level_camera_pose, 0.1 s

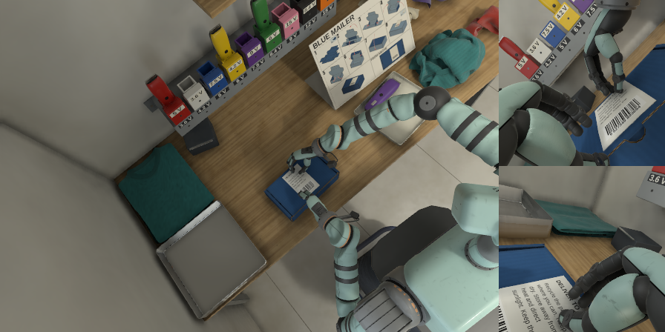R -57 1178 406, -28 87 -42, -95 -19 24, 13, tips 14 27 104, 18 53 105, 3 53 105. L -25 1168 295, -33 86 39, 55 51 -66, 30, tips 13 -18 104, 18 -60 105, 3 -61 105. Base. Camera 1268, -18 92 34, 98 19 0
R486794352472587458405481524013t500500500i500500500m500500500 L494792324467586539555551434030t500500500i500500500m500500500 B500500500

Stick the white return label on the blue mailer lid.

R486796352473587458405482524022t491492501m500502501 L487792318471590533559544433031t500501500m500501500
